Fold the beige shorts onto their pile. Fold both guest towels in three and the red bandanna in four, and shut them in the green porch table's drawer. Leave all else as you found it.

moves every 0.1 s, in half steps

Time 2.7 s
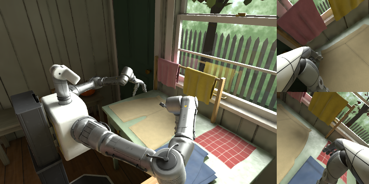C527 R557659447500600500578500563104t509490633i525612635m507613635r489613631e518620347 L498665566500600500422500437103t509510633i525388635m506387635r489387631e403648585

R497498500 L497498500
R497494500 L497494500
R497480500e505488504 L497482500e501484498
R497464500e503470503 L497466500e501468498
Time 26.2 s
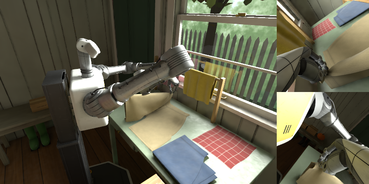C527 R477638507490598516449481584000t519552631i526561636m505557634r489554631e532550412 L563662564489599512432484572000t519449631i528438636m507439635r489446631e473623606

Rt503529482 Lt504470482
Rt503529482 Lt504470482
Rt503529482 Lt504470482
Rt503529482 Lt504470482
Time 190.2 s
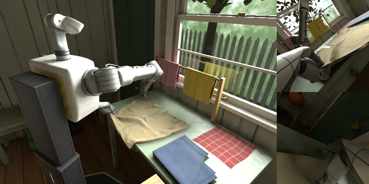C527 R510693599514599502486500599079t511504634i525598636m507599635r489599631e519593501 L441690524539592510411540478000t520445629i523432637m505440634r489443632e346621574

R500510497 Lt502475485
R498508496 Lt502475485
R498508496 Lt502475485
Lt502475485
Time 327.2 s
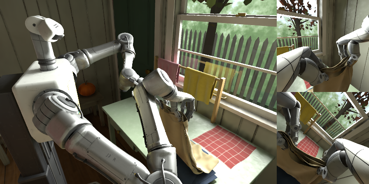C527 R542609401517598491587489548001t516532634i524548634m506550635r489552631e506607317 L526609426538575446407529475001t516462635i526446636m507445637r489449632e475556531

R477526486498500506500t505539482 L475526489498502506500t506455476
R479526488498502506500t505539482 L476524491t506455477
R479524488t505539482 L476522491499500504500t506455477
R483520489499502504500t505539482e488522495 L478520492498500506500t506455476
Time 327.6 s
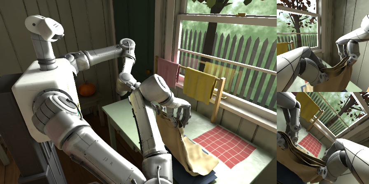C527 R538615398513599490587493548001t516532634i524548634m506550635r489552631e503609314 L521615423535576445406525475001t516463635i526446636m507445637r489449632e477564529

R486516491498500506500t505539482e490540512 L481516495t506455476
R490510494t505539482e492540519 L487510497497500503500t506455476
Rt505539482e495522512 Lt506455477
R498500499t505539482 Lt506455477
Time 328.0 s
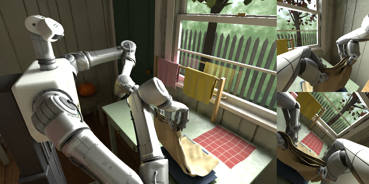C527 R535618397511599489587496548001t516532634i524548634m506550635r489552631e501616316 L519618422533576444406523475001t516462635i526446636m507445637r489449632e478566529

Rt505539482 Lt506455476
Rt505539482 Lt506455476
Rt505539482 Lt506455476
Rt505539482 Lt506455477
Rt505539482 Lt506455477
Rt505539482 Lt506455476
Rt505539482 Lt506455476
Rt505539482 Lt506455476
R498500499t505539482 Lt506455477
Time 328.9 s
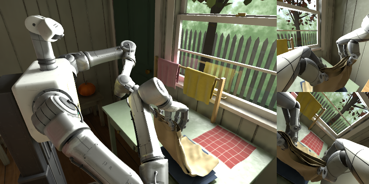C527 R535618397511599489587496548001t516532634i524548634m506550635r489552631e501616316 L519618421533576444406522475001t516462635i526446636m507445637r489449632e478566529

R498508499t505539482 L496506502t506455477
R497518497t505539482 L494518501502502501500t506455476e499528507
R495528496500502503500t505539482 L492528501t506455476e498550509
R495534496t505539482 L492532501499500502500t506455476e499552504
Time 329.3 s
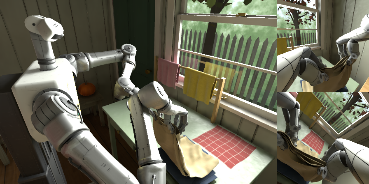C527 R535623397509599489588497548001t516532634i524548634m506550635r489552631e499618315 L518623421532576444406522476001t516462635i526446636m507445637r489449632e478572529

R494540498t505539482 L493536502t506455477
R495540496t505539482 L493536499500500503500t506455477
R495538496502500501500t505539482 L493538499t506455476
R497536497t505539482 L496534502t506455476
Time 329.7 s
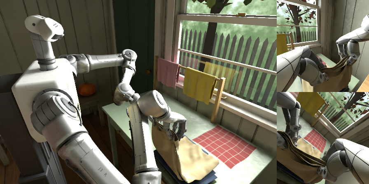C527 R534630396509599489588498548001t516532634i524548634m506550635r489552631e494623313 L518630421531577444405520475001t516462635i526446636m507445637r489449632e478580528

R507530504500502503500t505539482 L504528508499500502500t506455476e495514506
R517524511496502505500t505539482 L514522514496500505500t506455477e491504514
R526520516496500505500t505539482 L525518520498500506500t506455477
R532518521497500503500t505539482 L529518524498500506500t506455476
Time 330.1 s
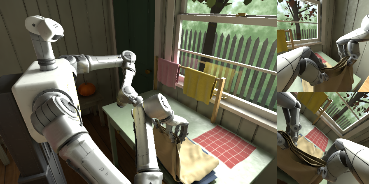C527 R538637399505599487588502548001t516532634i524548634m506550635r489552631e495625315 L522636423529577443405517475001t516462635i526446636m507445637r489449632e477583530

R535516521497502503500t505539482 L531516526496500505500t506455476
R536518522497502503500t505539482 L534516528496500505500t506455476
R536518522499500504500t505539482 L534516528496500505500t506455477e485502521
R535518521499500504500t505539482 L531518526496500505500t506455477e487500518
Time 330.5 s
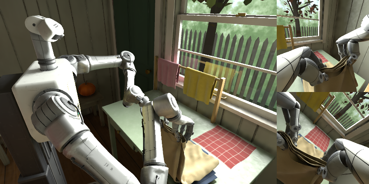C527 R544640403502599485587505548001t516532634i524548634m506550635r489552631e498626321 L528640427526576441404513474001t516462635i526446636m507445637r489449632e474584534

R531520518496502505500t505539482 L529520524496500505500t506455476e490506512
R529522519496502505500t505539482 L529520524496500505500t506455476e490508512
R529522519497500503500t505539482 L528520523496500505500t506455476e491508511
R529522519497500503500t505539482 L526520522496500505500t506455476
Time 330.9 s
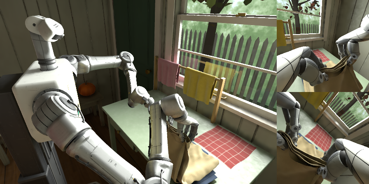C527 R552646408498598482587511548001t516532634i524548634m506550635r489552631e502626326 L535645432523576439404509474001t516462635i526446636m507445637r489449632e472586536

R528522516496500505500t505539482 L526520522496500505500t506455477
R528524516496502505500t505539482 L526520522496500505500t506455477
R528524516497502503500t505539482 L527522520498500506500t506455476
R527524517497500503500t505539482 L526522522498500506500t506455476
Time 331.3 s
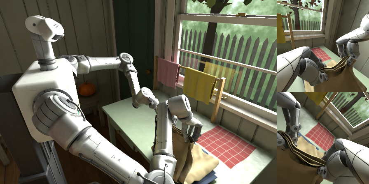C527 R558651412494598479587516547000t516532634i524548634m506550635r489552631e504626332 L541650436520575437403504474001t516463635i526446636m507445637r489449632e471588537

R527524515497500503500t505539482 L525522520496500505500t506455476e498510499
R527524515497502503500t505539482 L525524520495500506500t506455476e500510497
R527528515496502505500t505539482 L523526519495500506500t506455477e500512497
R525532513498500506500t505539482 L523528519495500506500t506455477
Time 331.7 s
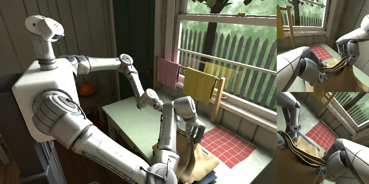C527 R563657415489597477586521547000t516532634i524548634m506550635r489552631e507626338 L547656439517574435403499474001t516463635i526446636m507445637r489449632e470590537

R524532515498500506500t505539482 L523532519496500507500t506455476
R523534514495502506500t505539482 L522532518496500507500t506455476
R523534514495502506500t505539482 L522532518496500505500t506455476
R524534512496500505500t505539482 L522532518496500505500t506455476
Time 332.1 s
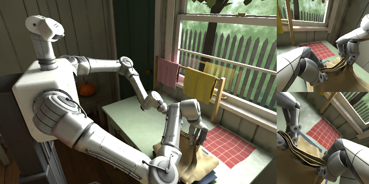C527 R568664418484595474585527546000t516532634i524548634m506550635r489552631e509626345 L552664443513572432404493475001t516463635i526446636m507445637r489449632e470595536

R521534512496500505500t505539482 L520532517495500506500t506455476
R521532509496502505500t505539482 L517530514495500506500t506455476
R516528508497502503500t505539482 L513526513498500506500t506455476
R510526506497500503500t505539482 L511524512498500506500t506455476
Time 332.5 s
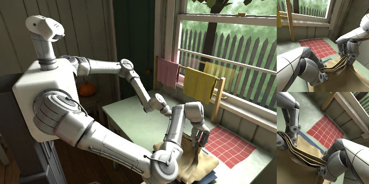C527 R572671421480594471583532545000t516532634i524548634m506550635r489552631e510626351 L556670445509571430404488475001t516462635i526446636m507445637r489449632e470598534

R510526503497500503500t505539482 L509524511496500505500t506455477
R510526503497500503500t505539482 L508524509496500505500t506455477
R510524503497502503500t505539482 L508522509t506455476
R510522503497502503500t505539482 L508522509499500504500t506455476
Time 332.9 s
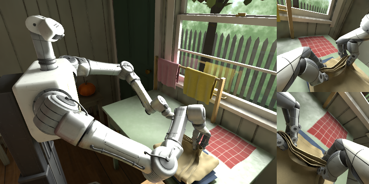C527 R574676422477592469582536544000t516532634i524548634m506550635r489552631e510626356 L558676447507570429404484475001t516462635i526446636m507445637r489449632e471602533

R509522505497500503500t505539482 L508520509498498506500t506455476
R509520502497500503500t505539482 L508516506496498505500t506455476
R507516501496500505500t505539482 L505514507496500505500t506455476
R504512501t505539482 L505512507t506455476
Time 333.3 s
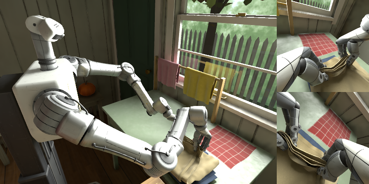C527 R576680423473590467581540544000t516532634i524548634m506550635r489552631e511625361 L559680448504568427405480476001t516462635i526446636m507445637r489449632e472603531

R501506498499502502500t505539482 L502506504499500502500t506455477
Rt505539482 Lt506455477
Rt505539482 Lt506455476
Rt505539482 L497496503t506455476
R498500499t505539482 Lt506455476
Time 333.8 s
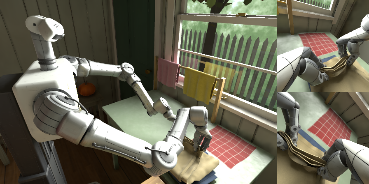C527 R576681423473590467581540543000t516532634i524548634m506550635r489552631e511625362 L560680448504568426405479476001t516462635i526446636m507445637r489449632e472604530

R501502498496500505500t505539482 L500500503498500506500t506455477
R504502501494500508500t505539482 L502502504495500509500t506455477
R506502502492500509500t505539482 L505502507494500510500t506455476
R506502502492500509500t505539482 L505500507494500510500t506455476
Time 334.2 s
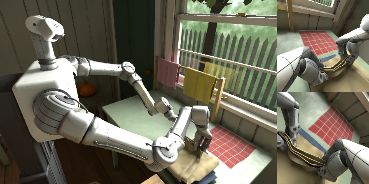C527 R577681424468587463579546542000t516532634i524548634m506550635r489552631e513623366 L560681448501565424407473476001t516462635i526446636m507445637r489449632e474601529

R506502502494500510500t505539482 L505500507494500510500t506455476
R505500504494500510500t505539482 L504500508494500510500t506455477
R503500503492500509500t505539482 L504500508493500512500t506455477
R504500501492500509500t504538483 L505498507494500510500t506455477
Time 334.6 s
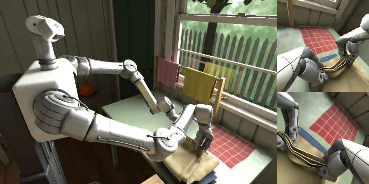C527 R578682425461583459575554539000t516532634i524548634m506550635r489552631e514619375 L561681449495561421409464478001t516462635i526446636m507445637r489449632e477596526

Rt504532488i496488494m499495496r500502500 L503498505t505464484i494518491m499511493r500497500
R500496500t502521496i499501499m500503499r500505500 L502496504500500500500t503479494i497507497m500505496r500496500
R498496499501498498500t501508500i500511501m501512500r500511500 Lt501495499i499496499m500496498r500492500
R498496499503498497500t501508500i500510501m501507500r500506500 L499496504501500498500t501494499i499499499m500499498r500496500
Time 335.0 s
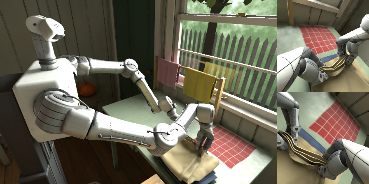C527 R579682425460581458573556538003t516537634i525556635m506557635r489557631e515618378 L562681450494560420410463478003t517461635i526442636m507442636r489444632e478595524

R498498499t500503500i500509500m501508500r500506500 L499496502503500497500t500498499i499497498m499497498r500494500
R497498500500500497500i500506500 L499496502t501497499i499500498r500497500
R499496502501500496500t499497500i499508499m500507500r500506500 L499498502t500501499i499497498m500495499r500495500
Rt500498500i500502500m500501500r500502500 L499498502500500497500t500500499m500497500r500497500
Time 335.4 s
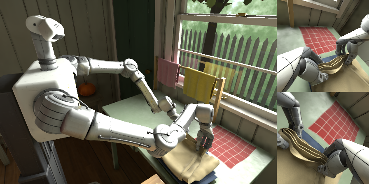C527 R579682425462582458574554539011t517539634i525566635m507566635r489564631e514618376 L563681450495561421409464478006t517460634i525437635m506438635r489439632e478595525

Rt499495500i500502500m499502500r500504500 Lt499504499i499496499m500495500r500495500
R497496500501500498500 L499496502503500497500t499504500i499497500m500498501
R499496502t499494500i500504500m500505500r500506500 Lt499508499i499494500m500495500r500494500
R500496500503500497500t500498500i500501500m500501500r500502500 L500496500501500498500t499505500i500495500m500497500
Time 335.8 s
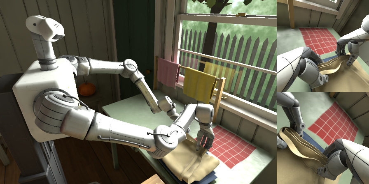C527 R579682425462583459575553539019t516533634i525568635m506568635r489569631e514618376 L563681451496562422409466477017t516466634i524432634m506433635r489433631e477596526

R503496503505500494500t499496500i500504501m500503500r500504500 L503496503502500494500t499506500i501494500m500494500r500494500
R506494505506500492500t500498500i500502500m500501500r500501500 L508494506505500491500i501498501
R509494508505500491500t499495500i500505500m500505500r500504500 L508496509506500490500t499506500i501496501m500494500r500493500
R512494507505500491500t500499500i500502500m500501500r500501500 L509496511505500491500t499503501i500499501m500497500r500497500
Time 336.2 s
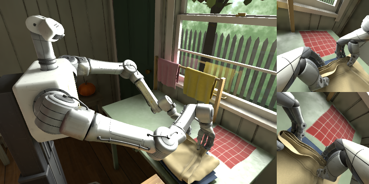C527 R581681426467586462577548541026t515530634i525572635m506572635r489572631e514619374 L565680452499564424407471477029t515472634i525426635m506427635r489426631e476598526

R515496507506500490500t499497500i500504500m500504500r500503500 L514496512505500491500t499505500i500496500m500495500r500495500
R516494508506500490500t500499500i500501500m500501500r500501500 L515494513506500490500t500502500i500498500m500498500r500498500
R516494508508500491500t499495500i500504500m500505500r500505500 L514494512506500490500t499504500i500496500m500496500r500496500
R515494507508500491500t500498500i500501500m500501500r500501500 L513494513505500491500t500501500i500498500m500499500r500498500
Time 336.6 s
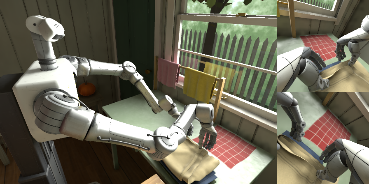C527 R586680429473590466580540543032t515527634i525575635m506575635r489576631e514619374 L569680455504568426405479476038t514476634i525422635m506422635r489422632e475600527

R513494506506500490500t499496500i500504500m500504500r500504500 L511494512506500490500t499503500i500497500m500497500r500497500
R512492505506500490500t500499500i500501500m500501500r500501500 L509492511506500490500t500501500i500499500m500499500r500499500
R509486502507500488500t499496500i500504500m500504500r500504500 L504488511507500488500t499504500i500497500m500496500r500497500
R504478498510500485500t500499500i500501500m500501500r500501500 L499478510509500486500t500502500i500499500m500498500r500499500
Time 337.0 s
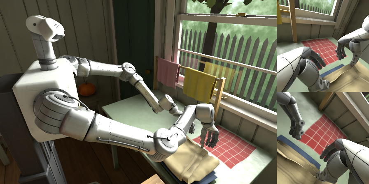C527 R589679430479593470583533545038t514524634i525578635m506578635r489578631e514620372 L571679457508570429404486475042t514478634i525420635m506420635r489419632e473603528

R503470497510500485500t499496500i500504500m500504500r500504500 L497470510510498485500t499504500i500496500m500497500r500496500e487504515
R504466495510500485500t500499500i500501500m500501500r500501500e502500470 L495466512510498485500t500501500i500498500m500499500r500498500e489502517
R505464494510502485500t499496500i500504500m500504500r500504500 L494464513508500484500t499503500i500496500m500497500r500496500e487502518
R505464497510500485500t500499500i500501500m500501500r500501500 L495464512508500484500t500501500i500499500m500499500r500499500e486502517
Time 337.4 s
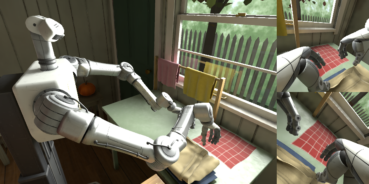C527 R591673430491597478587518546045t514520634i525582635m506582635r489582631e514622363 L571672460518574436403501474049t513482634i525416635m506416635r489415632e470603533

R504464498511500483500t499496500i500504500m500504500r500504500 L495464512510500485500t499504500i500497500m500496500r500497500
R504466495510500485500t500499500i500501500m500501500r500501500 L494466510510502485500t500501500i500499500m500499500r500499500
R501472496510500485500t499496500i500504500m500504500r500504500 L494472508508502484500t499504500i500497500m500496500r500496500
R501478496509500486500t499495500i500504500m500504500r500505500 L496478507507500485500
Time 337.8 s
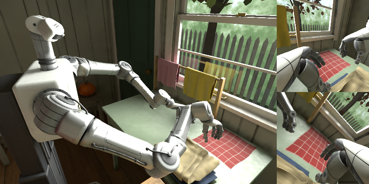C527 R593666430503599485588504548051t513518634i525585635m507585635r488585631e512623357 L571665463527577441404514475055t513485634i525414635m507413635r489413632e466603537

R500488497506500492500i500504500r500504500 L497488503505500491500i500498500m500498500r500498500
R498494499503500497500
hold
hold
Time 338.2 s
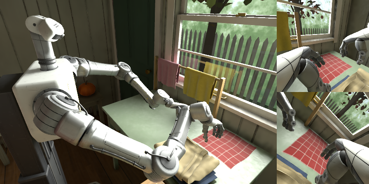C527 R593664429507599488588500548059t512513634i525589635m507588635r488589631e511624355 L571664464530577443405519475059t512487634i525412635m507411635r489411632e465604538

hold
B505501497
B514503491
B524505485
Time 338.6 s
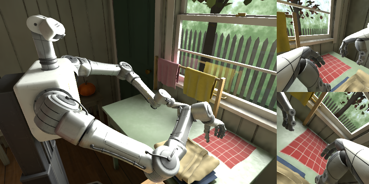C527 R596664427507599488589499546059t512513634i525589635m507588635r488589631e513624355 L575663462529577443405519477059t512487634i525412635m507411635r489411632e469605538

B532506480
B538508476
B542509473
B544509472
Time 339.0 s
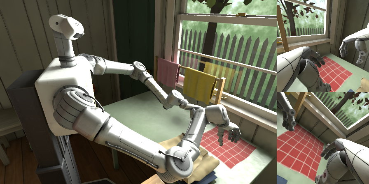C527 R613664420505599487592500539059t512513634i525589635m507588635r488589631e523624354 L594664456524577441403518484059t512487634i525412635m507411635r489411632e492605540

B543508473
B540507474
B535507478
L494494498 B528506482
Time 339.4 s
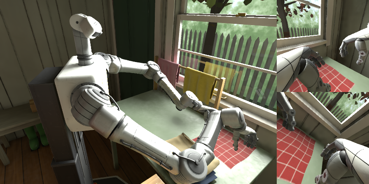C527 R628665412504599487595500533059t512513634i525589635m507588635r488589631e533624352 L611664449520577439402518491059t512487634i525412635m507411635r489411632e517604540

R494496501 B519504488
B509502494
hold
hold
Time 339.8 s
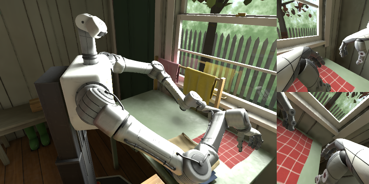C527 R630664410504599487595500531059t512513634i525589635m507588635r488589631e536624351 L614663447519577439402519493059t512487634i525412635m507411635r489411632e524604540

hold
hold
hold
hold
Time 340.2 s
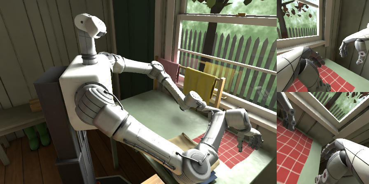C527 R631665410504599487595500531059t512513634i525589635m507588635r488589631e536624351 L615664447519577439402518493059t512487634i525412635m507411635r489411632e524604539

hold
hold
hold
R496502499502490501500t500501500i500499500 L493500502507506501500t500499500m500501500r500501500
